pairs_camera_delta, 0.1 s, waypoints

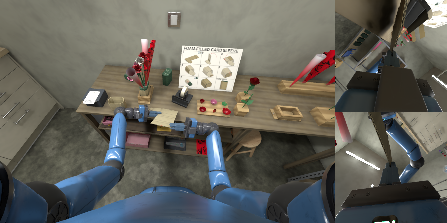R 22 76 676, -98 -10 -20, -15 95 28, 2. L -53 14 818, 95 3 31, 14 -93 -34, 2. Base. Head 0 54. Camera 754, 0 -58 -81

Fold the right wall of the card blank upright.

R: position x=+4 y=-12 z=+4 rotation rx=-21.7 ry=-4.4 rz=+3.1 grip=-2 | L: position x=+1 y=+4 z=+7 rotation rx=-3.5 ry=-0.6 rz=+0.5 grip=-2 | base forward=+0 left=+0 turn_left=+0.0 | head pan=-0.1 tilt=+0.0
